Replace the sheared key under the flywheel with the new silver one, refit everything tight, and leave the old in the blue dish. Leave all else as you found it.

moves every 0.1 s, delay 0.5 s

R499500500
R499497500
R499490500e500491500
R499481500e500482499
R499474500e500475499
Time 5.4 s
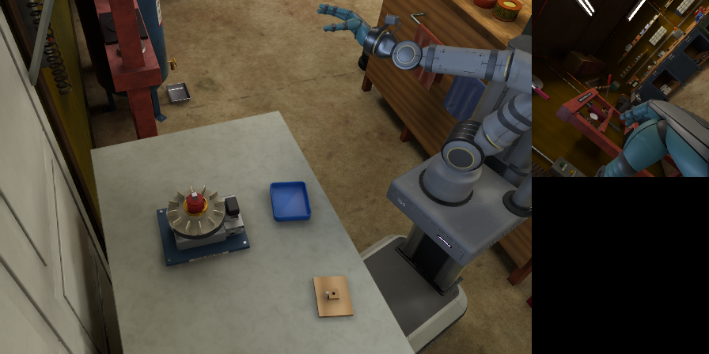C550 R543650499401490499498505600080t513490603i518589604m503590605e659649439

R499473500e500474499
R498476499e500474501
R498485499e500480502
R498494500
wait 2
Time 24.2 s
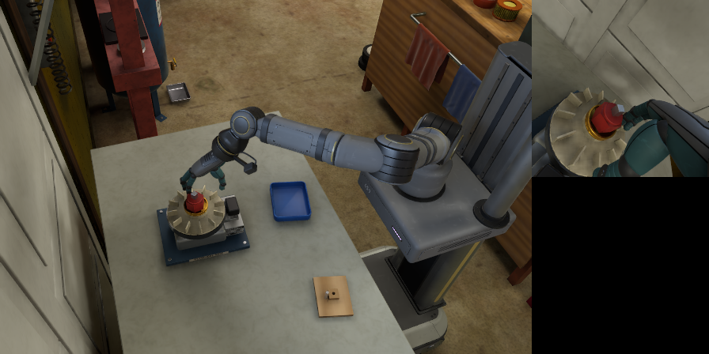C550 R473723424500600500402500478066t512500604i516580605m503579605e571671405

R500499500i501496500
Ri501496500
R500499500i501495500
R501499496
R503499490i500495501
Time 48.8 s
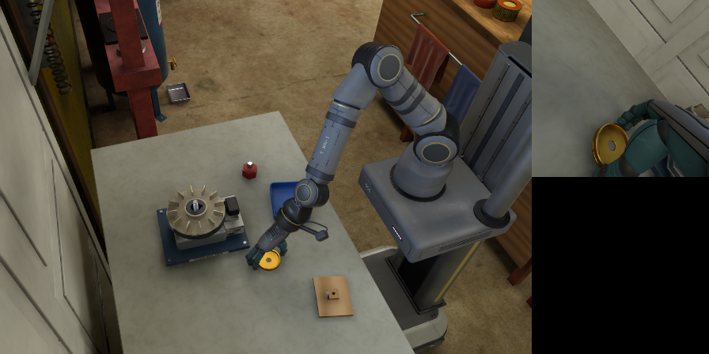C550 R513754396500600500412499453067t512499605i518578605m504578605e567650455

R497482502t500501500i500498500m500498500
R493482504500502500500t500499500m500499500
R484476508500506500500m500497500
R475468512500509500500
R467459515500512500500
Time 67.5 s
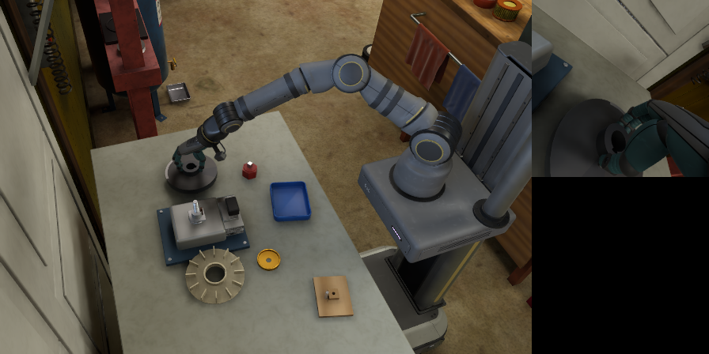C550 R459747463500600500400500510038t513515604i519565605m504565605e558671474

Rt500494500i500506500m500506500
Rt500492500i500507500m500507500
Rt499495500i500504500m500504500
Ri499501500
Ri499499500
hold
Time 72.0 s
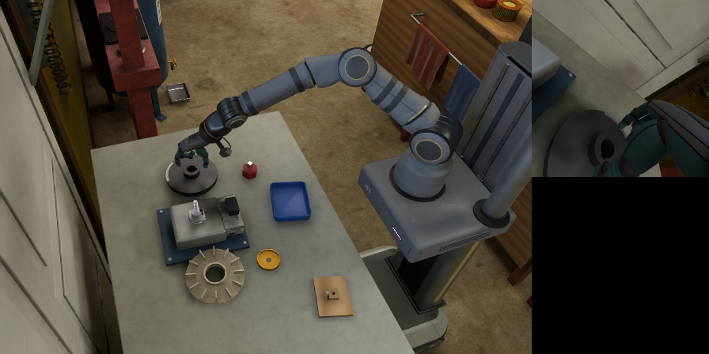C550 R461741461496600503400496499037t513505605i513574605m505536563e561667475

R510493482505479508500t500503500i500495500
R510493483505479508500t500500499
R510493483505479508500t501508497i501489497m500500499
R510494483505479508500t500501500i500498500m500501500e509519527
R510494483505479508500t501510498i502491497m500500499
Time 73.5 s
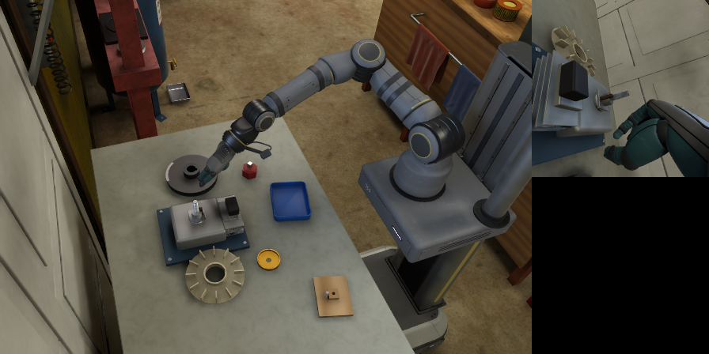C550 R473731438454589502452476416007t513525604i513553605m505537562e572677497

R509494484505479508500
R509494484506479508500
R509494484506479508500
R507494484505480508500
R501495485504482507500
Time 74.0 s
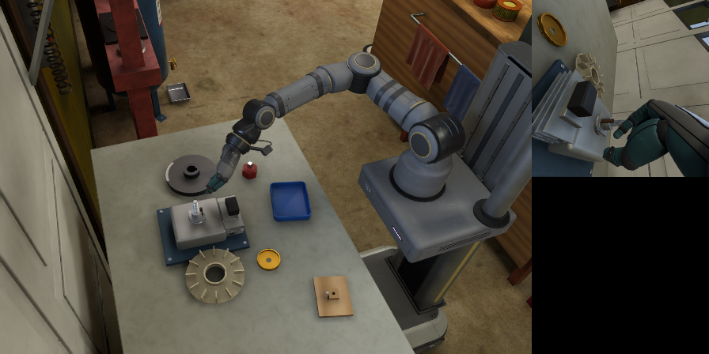C550 R477728431443582493484480403008t513524605i513554605m505537562e572689500

R494498487503487505500
R485502489502492503500
R480504491e483508482
R481503494
R486502496
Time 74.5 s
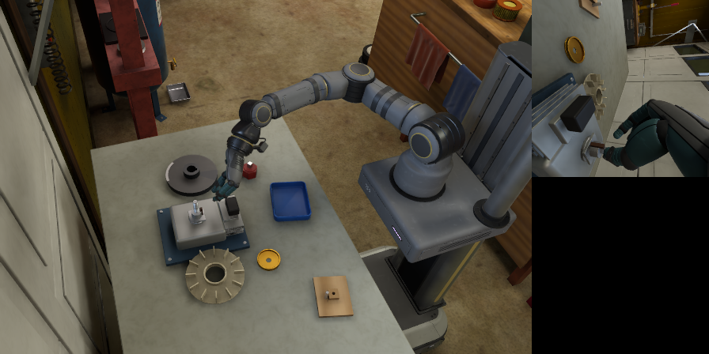C550 R480725423438576480518489402008t513524605i513554605m505537562e570696498

hold
hold
hold
R500501500
R499504500
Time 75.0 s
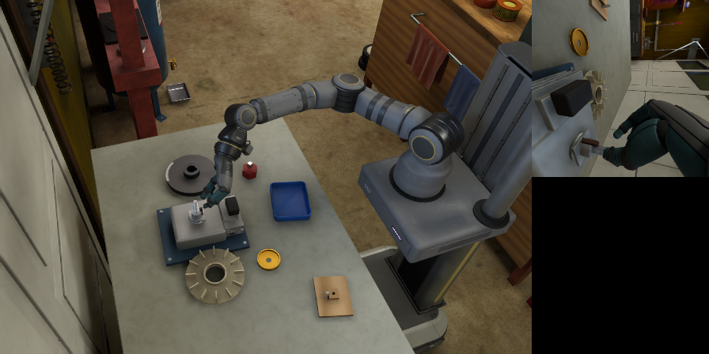C550 R474726419437574475528492404008t513524605i513554605m505537562e563700492

R498508499
R498511499
R498512499
R499511499501501500500
R499510500
R500508500
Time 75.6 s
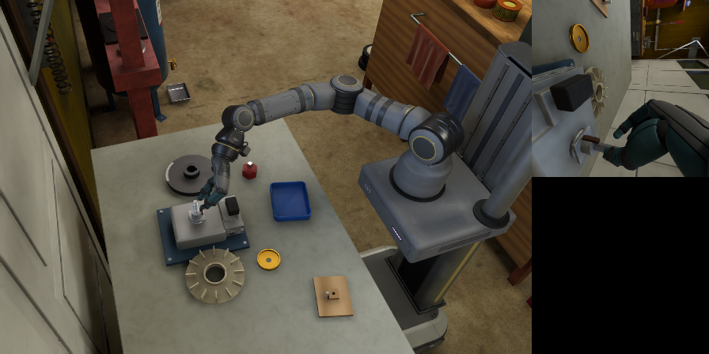C550 R472727419437574476527492404008t513524605i513554605m505537562e562700490

R500507500
R500504500
R500502500
hold
Rt500506500i501495500
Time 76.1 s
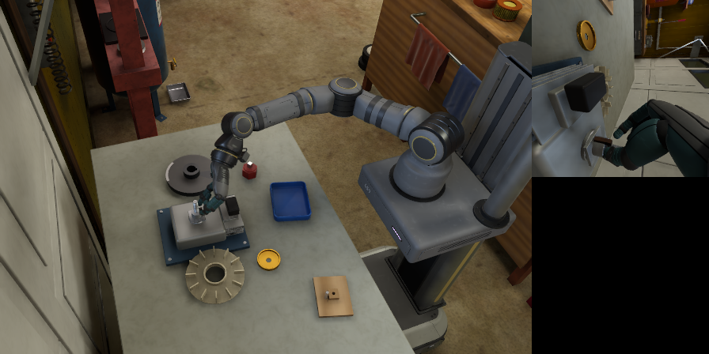C550 R472732418437574477527492404008t513524605i513554605m505537562e561702490

hold
Rt500506500i501494500
Rt500501500i500494500
Rt500505498i500496498
Rt501509497i501493497m500500499
Rt500511497i501493497m500500498
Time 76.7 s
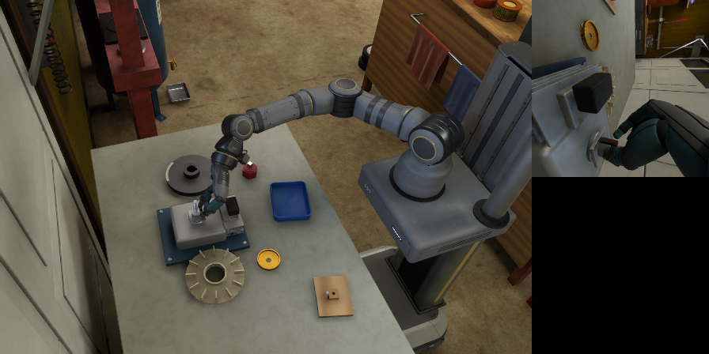C550 R472733418437574477527492404007t513525605i513553606m505537562e562703490

Ri501493498m500500497
Rt500509497i501491497
R499499499t501510497i502490497m500500497
R499497499t501511497i502489496
R499494499t501512496i502488495m500500497
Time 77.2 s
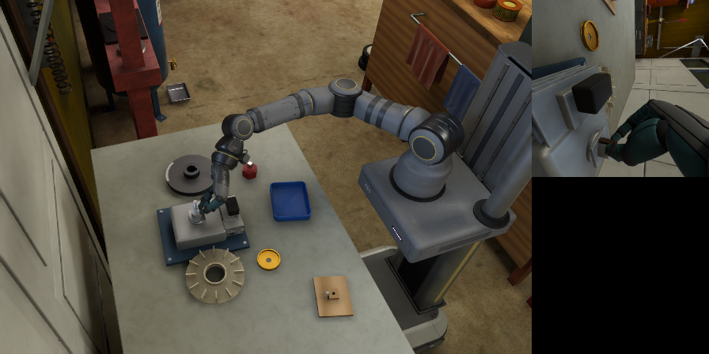C550 R472733418437574477527492404000t513530604i514546605m505537562e562702490

R499491500t501514495i502487494
R500489500t501515494i502486494m500500497
R500490500i502487495
R500494500t501509497i502492497m500500498
R500496500m500501498
hold
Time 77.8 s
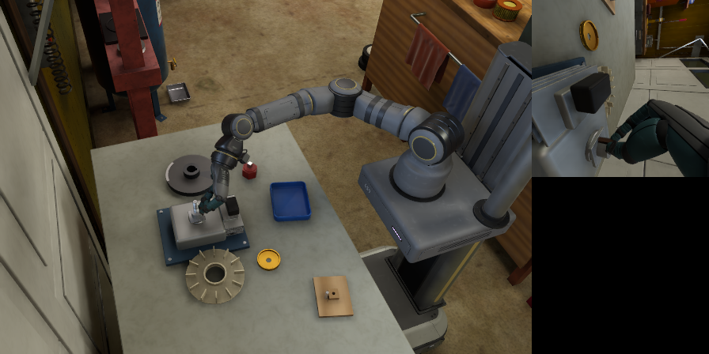C550 R472733418437574477527493404000t513532605i514545605m505537557e561702490

hold
hold
R500498500
R500495500t501507498i500493497
R500489500t501506499i500493498
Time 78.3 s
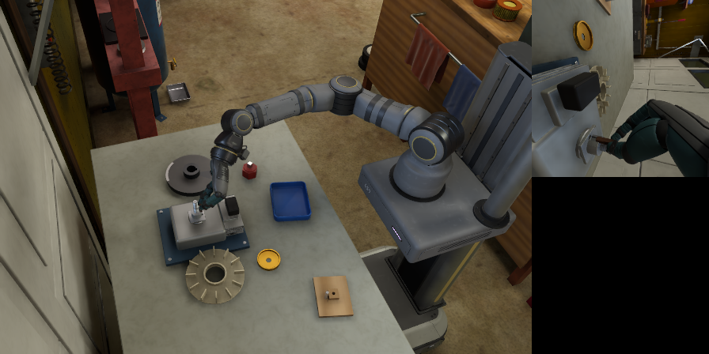C550 R472729418437574477527493404000t513532604i514546605m505537554e561700490

R500485500t501505499i500494498m500499501
R500481500
R500479500i501495498m500499502
R500479500
R500480500t501505498
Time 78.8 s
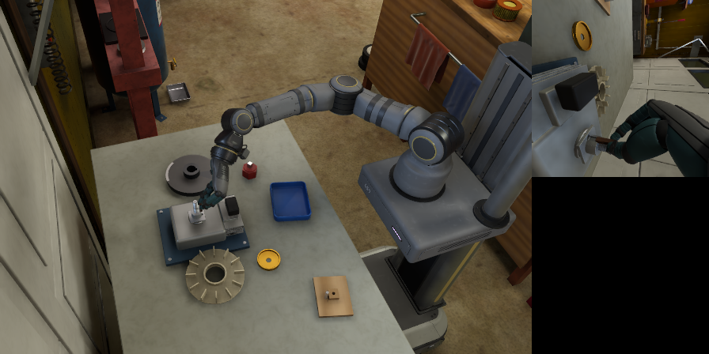C550 R472728418437574477527492404000t513532604i515546605m505538553e561700490

R501484500m500500501
R504490501m500500501e503500503
R513498505500499500500
R523506510
R537512516499498500500i500496499m500500501
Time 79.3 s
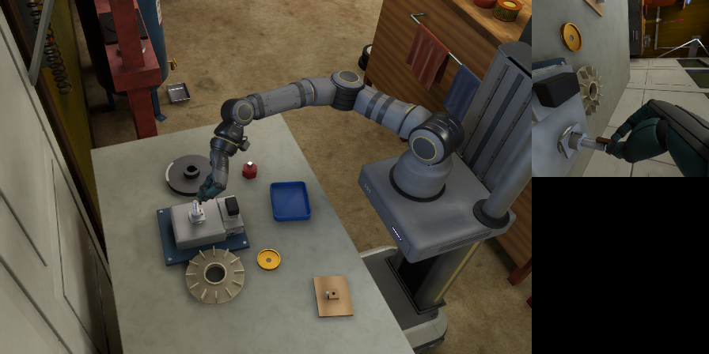C550 R472720418437574477527493404000t513532605i514546605m505537555e561696489

R547518519
R554521522500497500500i500495498
R556523522t501506498i501493497m500500499e547516531
R557524523500497499500t501507498i501492497
R557525522500497499500t501509497m500500498
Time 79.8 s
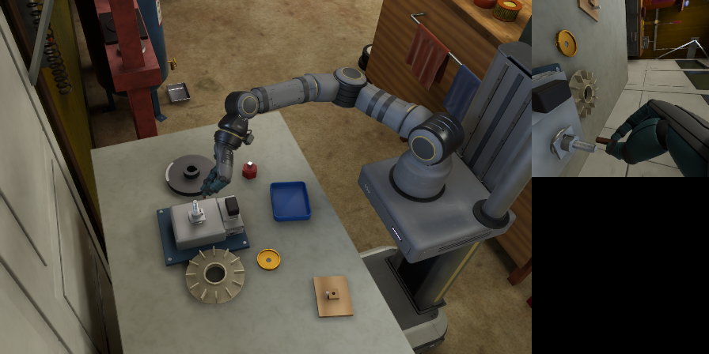C550 R476717420437574476527492404000t513531604i514546605m505537556e564695492

R556526523500497499500i501491497m500500498
R555526522500497499500t502510497m500500498
R552525521500497499500m500501498e556519508
R548523519t501510497e554518503
R536518514500498499500
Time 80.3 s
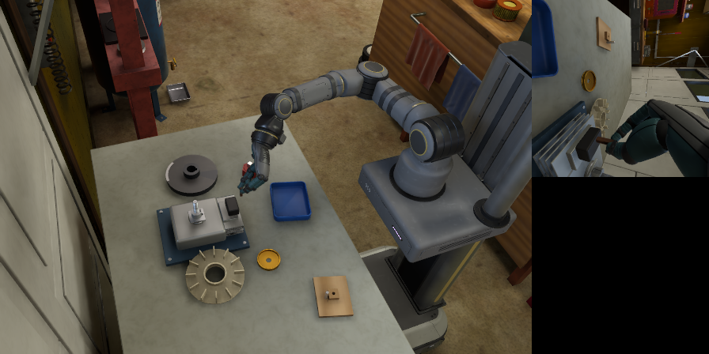C550 R499726429437573474530492405000t513531604i514546605m505537556e583701507

R524512509
R512507505
Rt501506498i501493497
Rt501504499i501496498m500499501
Rm500499502
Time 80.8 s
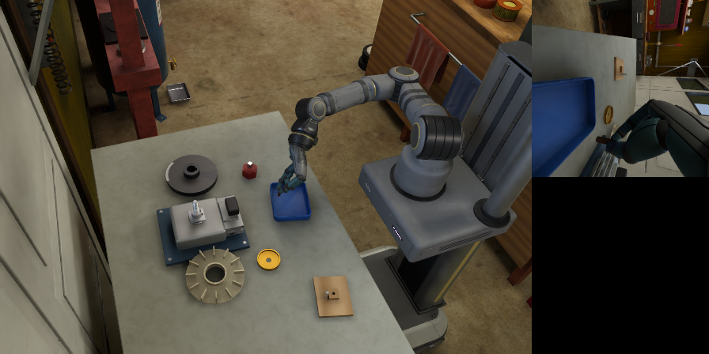C550 R523737439438574472533492406000t513532604i514546605m505538553e609709513

hold
Rm500500502
hold
R499500499
hold
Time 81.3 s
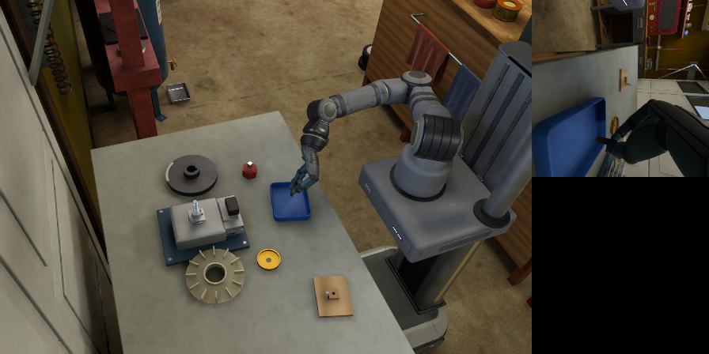C550 R529740441439574471534492406000t513532605i514546605m505538553e617711513

hold
R498503499
R497505499
R496510499
R496513499
R496516499
R496515499e495499500
R497512499e496495501
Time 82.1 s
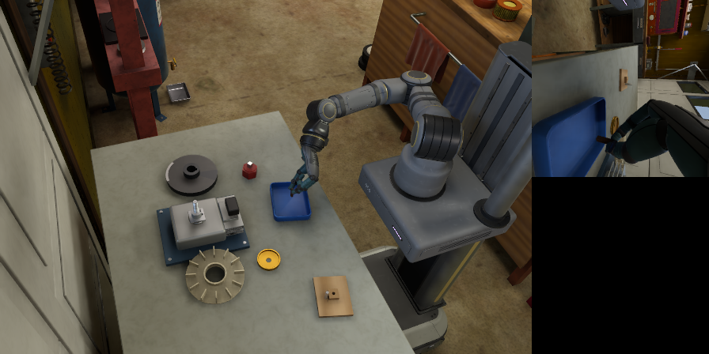C550 R529740441439574471534492406000t513531605i514546605m505537556e616711513

R498509500e498492502
R499505500
R499503500t500503499i500497499m500500501
Rt500501500i500499500m500500501
Rt500499500i500501500m500500499
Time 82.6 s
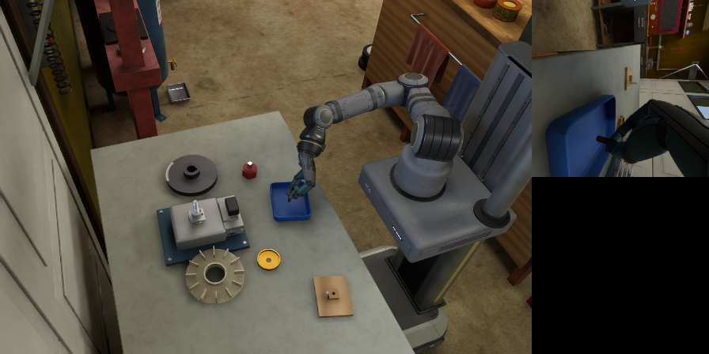C550 R528746441439574471535492407000t513531605i514546605m505537556e615712512

Rt500499500i500501500m500500499
Rt500498500i500502500
Rt501497500i500503500
Rt501495500i500505500m500500501
Rt500496500i499504500m500499503
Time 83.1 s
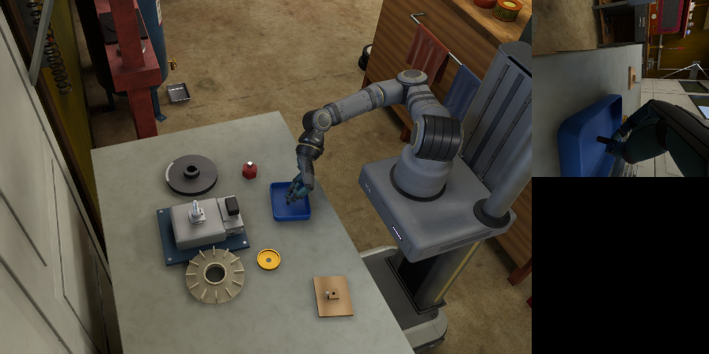C550 R527749441439574471534492406000t513531605i514547605m505537557e614710513

Ri499503500
Rm500499503
Rm500499503
Rm500500502
Rm500500502
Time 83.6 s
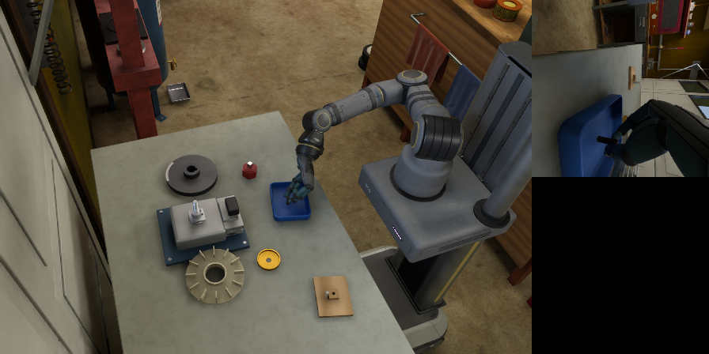C550 R527749441439574471534492406003t514528605i514550605m505537556e614710513

hold
Rm500501501
Rm500501501
hold
R500498500
R500495500
R500490500
R499487499
R499486499
R500487497500499500500
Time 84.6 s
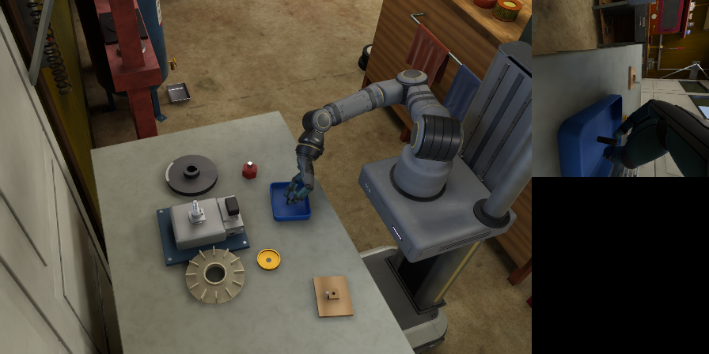C550 R527749441439574471534492406007t513525605i513553605m506537562e614710513

R502491490500498500500
R505494480500496500500
R509496466500493500500
R512496455500491500500
R515495445500489500500e466495498
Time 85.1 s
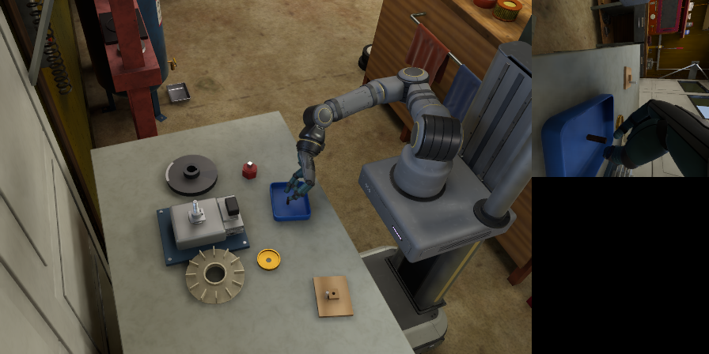C550 R527744441439574471534492406007t513525605i513553605m506537562e614709513

R516495441500488500500
R517494438500488500500
R516495438500488500500
R516495438500488500500
R517495438499487500500e444491474
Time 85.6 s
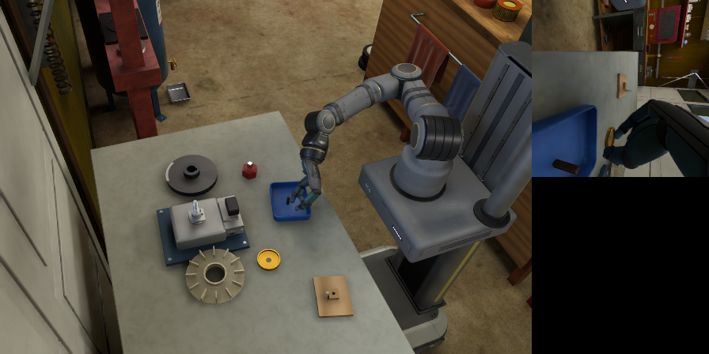C550 R531741428442574466543492410007t513525605i513553605m506537562e608706514

R517494438499487500500e445492469
R517494439499488500500e447492463
R515495444500489500500e453492462
R513496451500490500500
R510496463500493501500
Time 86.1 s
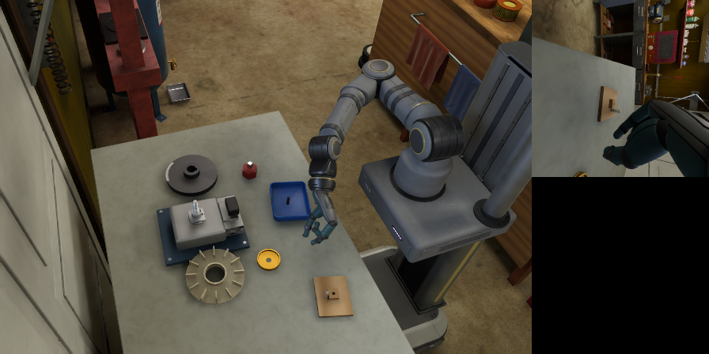C550 R539739400450575456559492419007t513525605i513553605m506537562e587700509

R507497476499495501500
R503498488
hold
hold
hold
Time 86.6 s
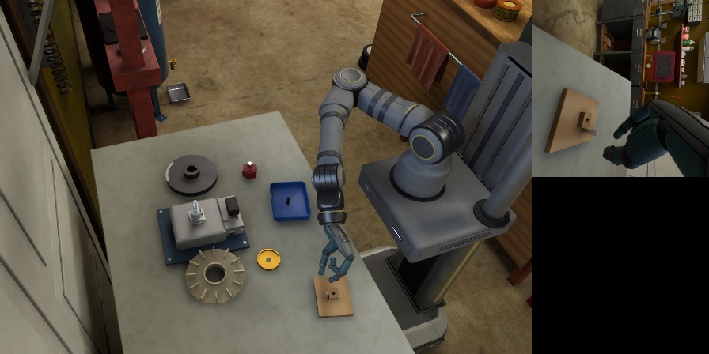C550 R546737375458575448572492431007t513525605i513553605m506537562e564697493

hold
hold
R500500501
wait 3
R499502501
R499504501
R499509502
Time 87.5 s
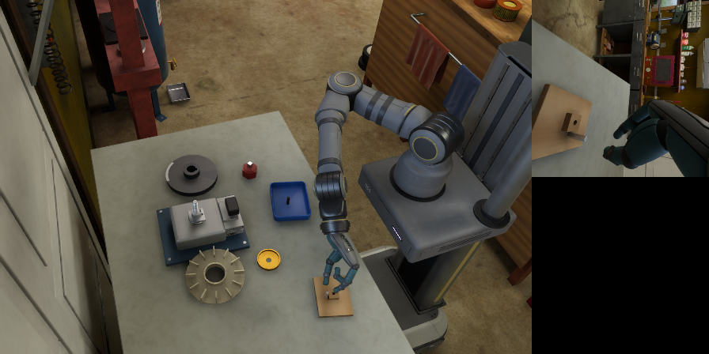C550 R547736370459574446574492433007t513525605i513553605m506537562e560696488

R499513503500499500500
R498516503
R498517503
R498515502
R499514502
R500510501
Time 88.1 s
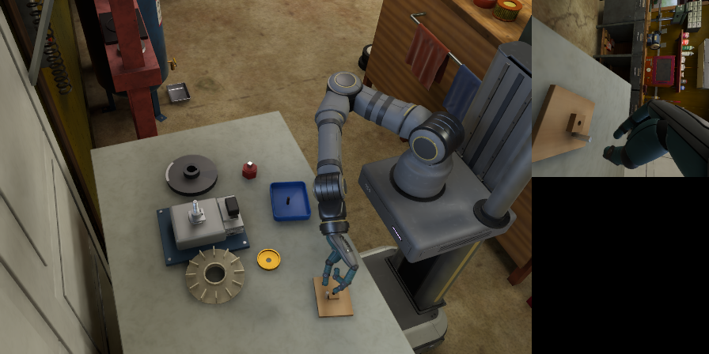C550 R547738371459574446574492433007t513525605i513553605m506537562e560696488

R500508500
R500505500
R499504500
hold
hold
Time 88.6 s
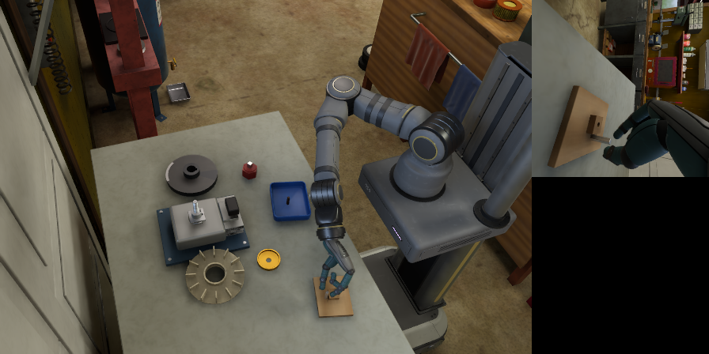C550 R547745372460574446575492434007t513525605i513553605m506537562e560700489

hold
Rt499506499i500496500
hold
Rt500506500i501496500
Rt500504500i500496500
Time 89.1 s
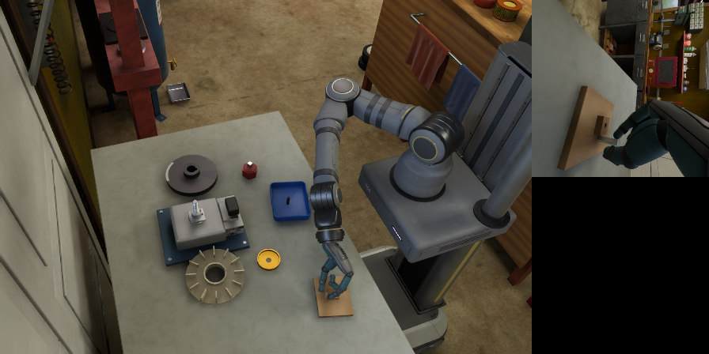C550 R547748372460574446575492434007t513525605i513553605m506537562e560701488

Rt500503500i500496500
Rt500504500i500495500
Rt500502499i500497499
Rt501507497i501494497m500500498
Ri501493497m500500497
Rt501508497
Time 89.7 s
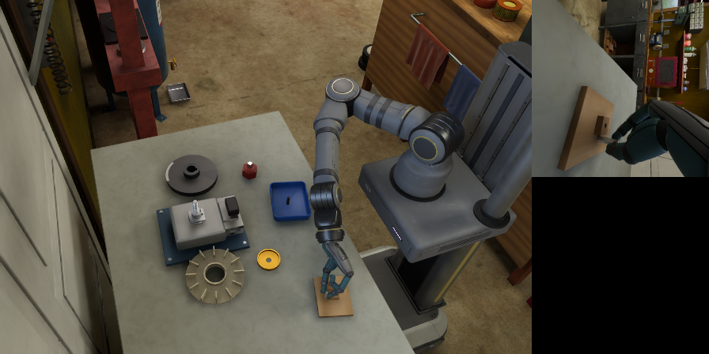C550 R547748372460574446575492434000t513532605i513549605m506537562e560701488

Ri501493498m500500497
Rt501507498
Rm500500497
hold
R500499500
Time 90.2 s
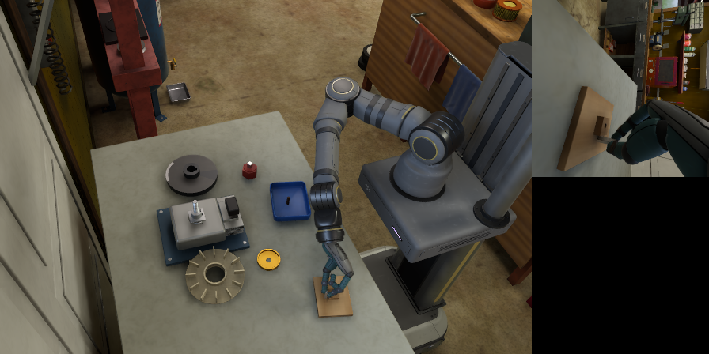C550 R547748372460574446575492434000t513533604i513547605m506537560e560701488

R500498500t501508498i501492497m500500498
R500496500
R500494500
R499492501m500500498
R497488502
R491485507500502500500
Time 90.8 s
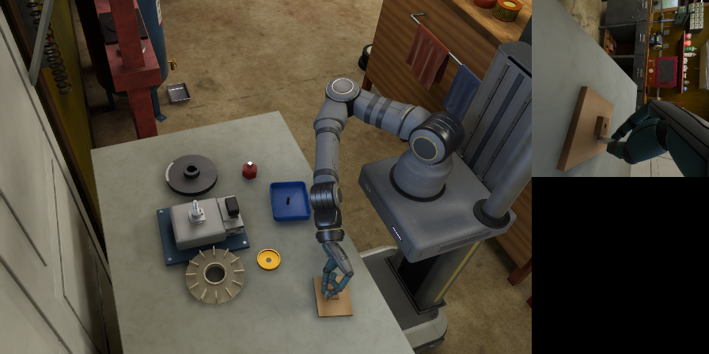C550 R547747372460574446575492434000t513533604i513547605m506537556e560701488

R482484513500504500500
R471484521500507499500e512503514
R461484529500510499500e515505516
R453485534500512500500
R450485537500513500500
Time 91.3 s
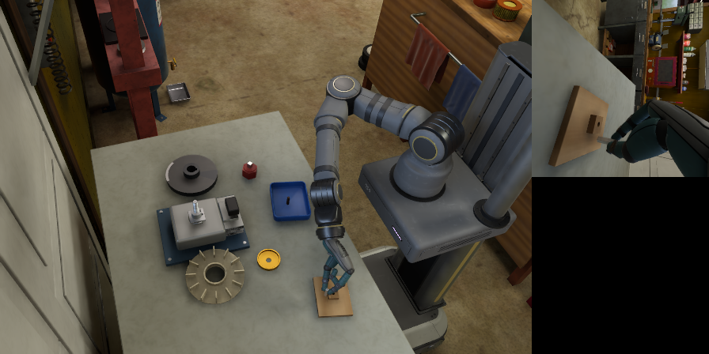C550 R546744372460574446575492434000t513533604i513547605m506537554e561700489

R449486537500513500500
R449485537500513500500
R449486537500513500500
R449485537500513500500e504500503
R449486537500513500500
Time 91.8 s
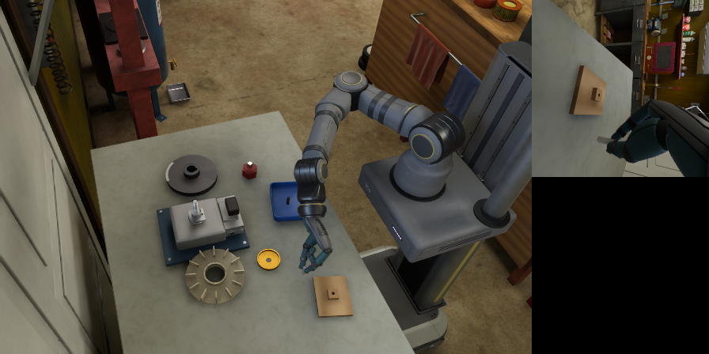C550 R531737383453574452565492425000t513533604i513547605m506537554e566700495

R449486537500513500500
R449487536501513501500
R449487536501513501500
R451489532500512500500
R455493526500510500500
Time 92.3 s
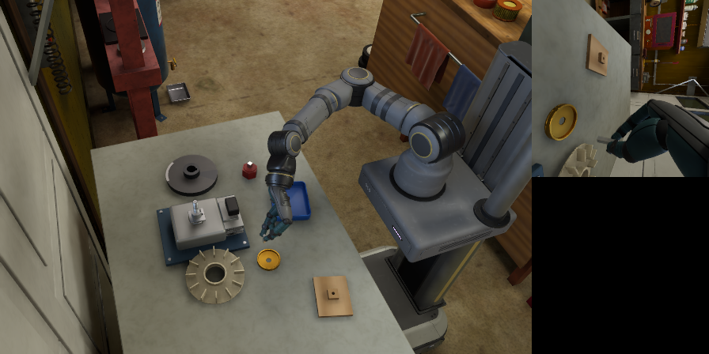C550 R508730400445574461549491413000t513533604i513547605m506537554e570700499

R461498517500507500500e488502488
R468502508e486506485
R476505502
R483505498
R490507498
